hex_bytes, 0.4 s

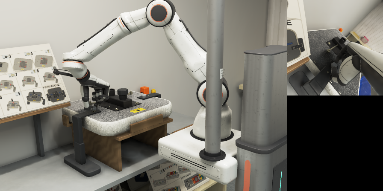R -246 481 1499, 3 100 4, 46 -5 88, 7, tips 25 46 154, 25 85 157, 9 64 90, -14 61 80, -31 59 73. Base. Camera 748, -1 27 96, 100 3 0

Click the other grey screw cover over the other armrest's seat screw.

7F67FD8C9800800800FFF7FB80080E7F980E8088008087F2800800800800800800800800800
